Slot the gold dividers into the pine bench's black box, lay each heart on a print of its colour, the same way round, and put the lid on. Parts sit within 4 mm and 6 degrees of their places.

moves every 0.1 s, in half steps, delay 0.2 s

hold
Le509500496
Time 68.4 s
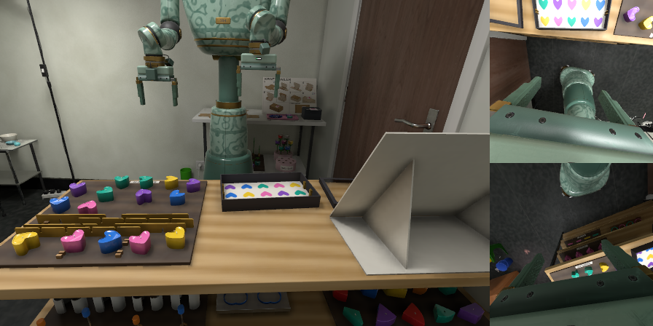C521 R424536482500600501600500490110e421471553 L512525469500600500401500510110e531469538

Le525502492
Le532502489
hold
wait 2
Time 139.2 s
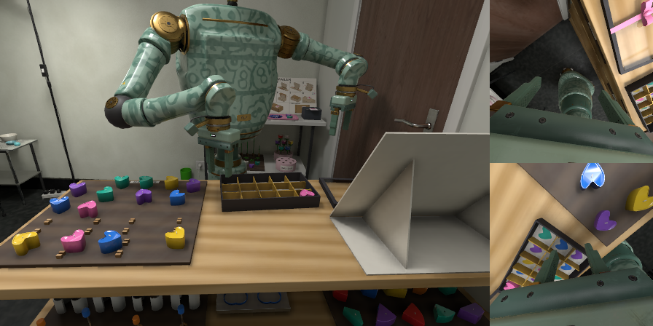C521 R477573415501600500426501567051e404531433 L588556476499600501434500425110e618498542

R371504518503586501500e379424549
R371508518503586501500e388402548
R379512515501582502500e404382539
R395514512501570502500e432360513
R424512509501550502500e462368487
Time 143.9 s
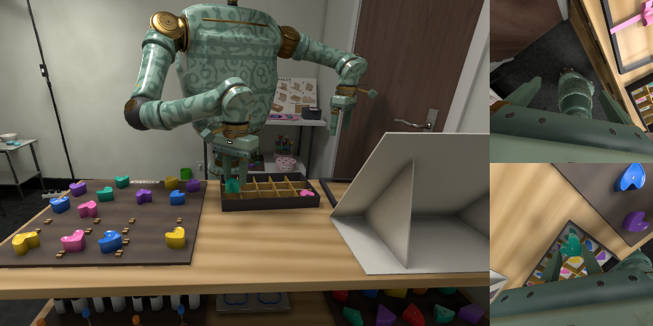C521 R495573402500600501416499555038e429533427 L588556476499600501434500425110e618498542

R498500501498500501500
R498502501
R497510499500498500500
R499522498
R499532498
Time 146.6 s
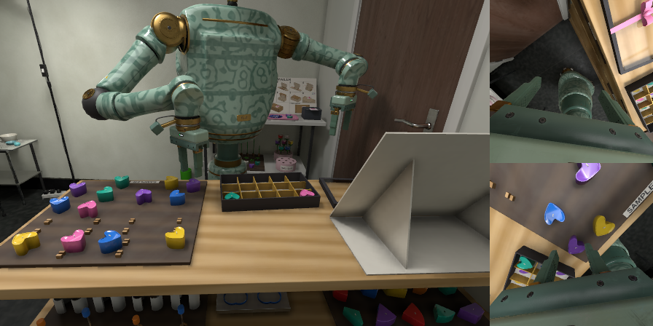C521 R461574417500600500424500565051e393528440 L588556476499600501434500425110e618498542

R460510518
R482504509
hold
R498500501
hold
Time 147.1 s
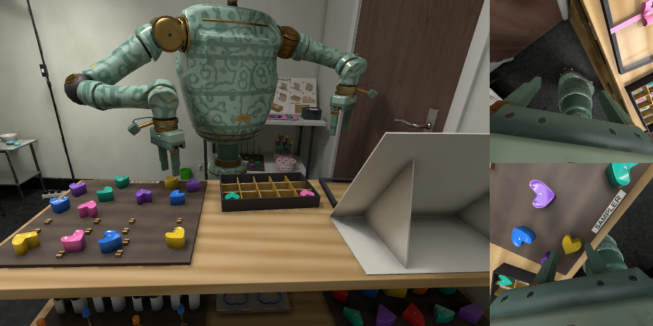C521 R446576424500600500428500569051e378520449 L588556476499600501434500425110e618498542

hold
R500508500500502500500
R501518502
R501522502
R501522502
R499516503
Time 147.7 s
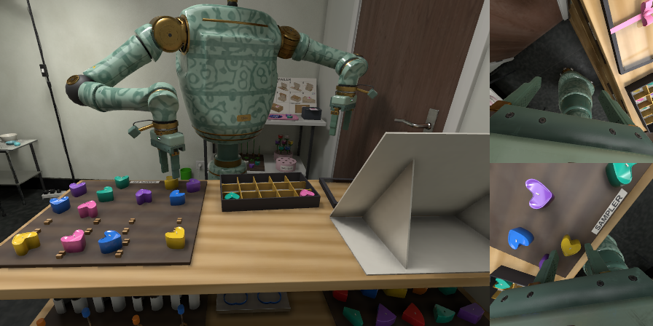C521 R446579424500600500428500570051e378521450 L588556476499600501434500425110e618498542

R498510501
R500504500
hold
hold
R500500500500500500485
hold
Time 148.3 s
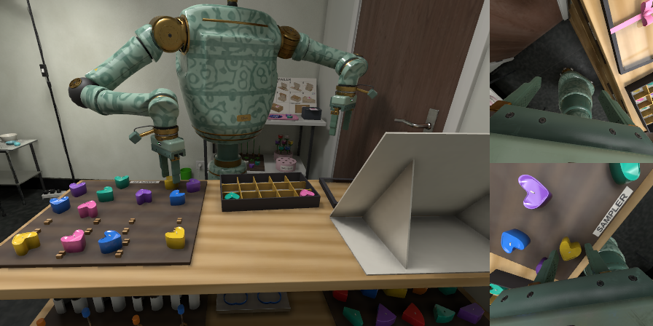C521 R446582424500600500428500570051e379523451 L588556476499600501434500425110e618498542

hold
hold
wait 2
R500484500
R503466501
R509448501500496500500e500482478
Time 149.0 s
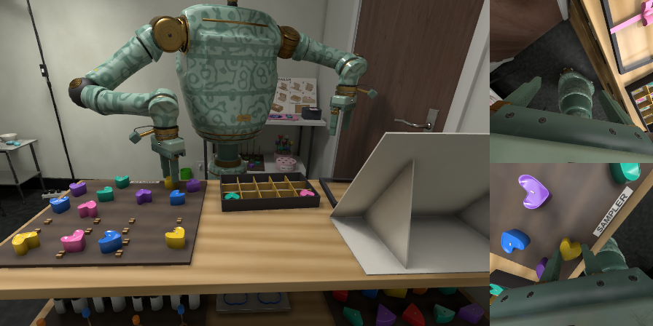C521 R446582424500600500428500570038e379523451 L588556476499600501434500425110e618498542

R520442503500490500500
R549458504500476500500
R578480507501462502500
R604494507500450500500e602562452
R620498508500442500500e618560456
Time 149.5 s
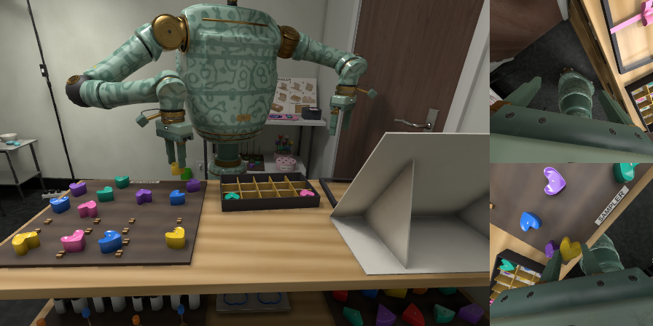C521 R456570425500600500417500556038e387524442 L588556476499600501434500425110e618498542

R625498510500440500500e626548460
R626498512499440498500e627532462
R626498512501440497500e622514461
R625498510501440497500e619498463
R625498510499440498500e621494475
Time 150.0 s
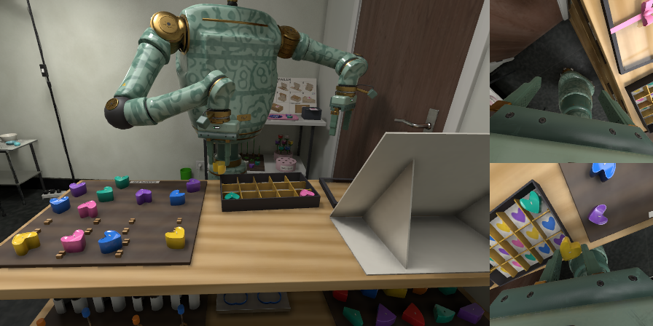C521 R489570427499600500400499505038e420534430 L588556476499600501434500425110e618498542

R623500511499440498500e622502498
R624502513499440498500e622506520
R624506513501440497500e620506536
R617510511501444497500e612502543
R603514508499452498500e597496543
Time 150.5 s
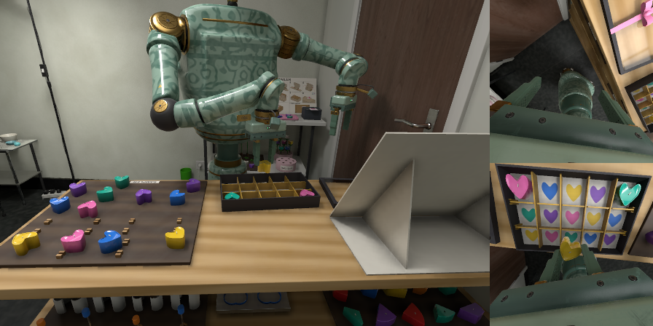C521 R523571430499600500414499450038e453534430 L588556476499600501434500425110e618498542

R576512506499464496500
R547510505500478496500
R520506503501490497500
hold
hold
